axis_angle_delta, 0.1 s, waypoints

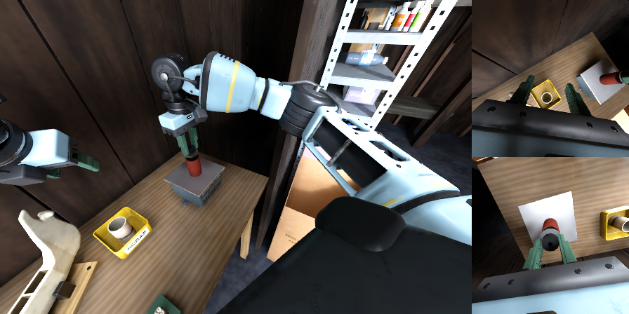R 582 -147 193, 0 0 -100, -45 89 1, 31. L 570 105 248, 52 -15 -84, -28 -96 -1, 61. Base. Camera 180 -47 481, 64 -43 -64, -56 -83 0

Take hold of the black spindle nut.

right position: 0.0 0.0 -0.7; rotation: 0.28 -0.96 -0.02 0.7; gripper: 0.0
left position: 0.0 0.1 -0.1
base: 0.0 0.0 0.0
